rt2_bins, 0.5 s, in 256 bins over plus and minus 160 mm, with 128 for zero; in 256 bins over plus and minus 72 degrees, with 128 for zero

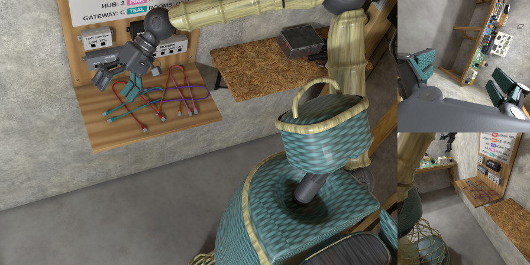R 549 291 1330, -25 71 -65, -4 67 74, 112. Base. Camera -175 522 2260, 45 -35 -82, -46 -88 12

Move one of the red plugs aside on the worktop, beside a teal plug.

0 182 146 95 152 129 98 0 128 128 128
